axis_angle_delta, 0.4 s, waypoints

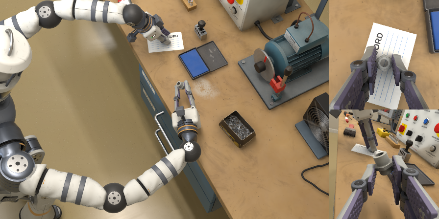R 635 -172 76, 39 91 -11, 89 -34 29, 22. L 692 61 30, 50 -4 -87, -7 -100 0, 22. Camera 194 -847 1601, 21 38 -90, 89 -46 1

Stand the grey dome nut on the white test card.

right position: 0.0 0.0 0.0; gripper: 0.0
left position: 0.0 0.0 0.1; gripper: 3.8
